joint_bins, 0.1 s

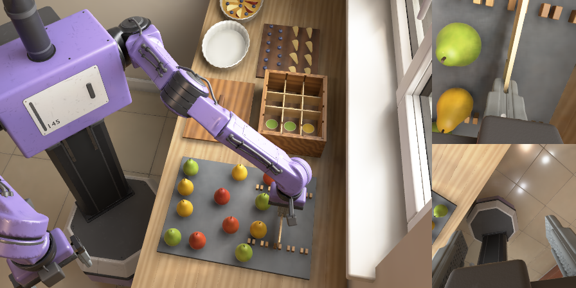R joints 154 4 11 75 21 -97 39, 554 -207 399, 0 0 -100, 0 -100 0, 94. L joints 105 -10 -37 63 65 -67 118, 614 352 67, 0 0 -100, 74 67 0, 3. Torso joints 811. Base. Camera 929 -111 1205, -45 33 -83, 60 80 -1

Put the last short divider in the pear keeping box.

128 128 128 128 128 128 128 255 137 126 125 131 130 119 131 0 128 128 128 128
